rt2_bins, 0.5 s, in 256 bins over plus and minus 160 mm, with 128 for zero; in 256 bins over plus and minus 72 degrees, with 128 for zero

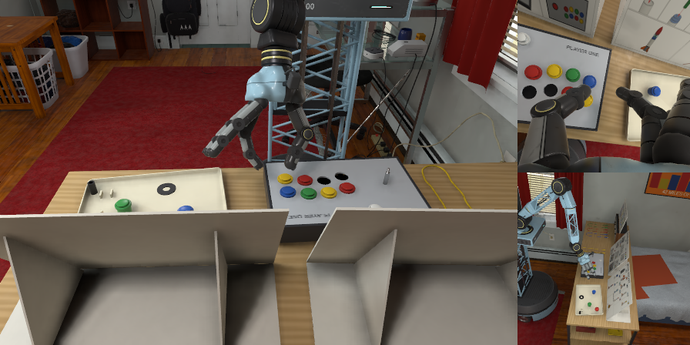R 699 -145 118, 54 0 -84, 24 -96 16, 44, tips 0 -35 176, 30 125 157, 0 32 178, -30 125 156. Camera 1319 -152 537, -81 -3 -59, -4 100 0

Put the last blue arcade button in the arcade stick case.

0 150 54 131 132 113 97 183 128 128 128 128 128 128 128 128 128 128 128 128
